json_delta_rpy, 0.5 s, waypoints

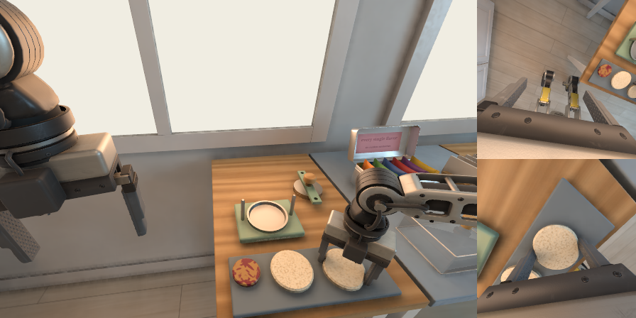R 308 -323 805, 0 0 -100, -77 -64 0, 83. L 342 97 1022, 0 0 -100, 0 -100 0, 110. Base. Camera 126 -27 1232, 82 -26 -52, -30 -95 0

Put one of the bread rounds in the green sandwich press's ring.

{"right": {"position": {"x": 37.7, "y": 19.5, "z": 60.0}, "rotation": {"roll": 0.0, "pitch": -0.1, "yaw": -7.2}}, "left": {"position": {"x": 1.0, "y": -0.5, "z": 0.0}, "rotation": {"roll": 0.0, "pitch": -0.1, "yaw": 0.0}}, "base": {"forward": -0.6, "left": 0.0, "turn_left": 0.0}}
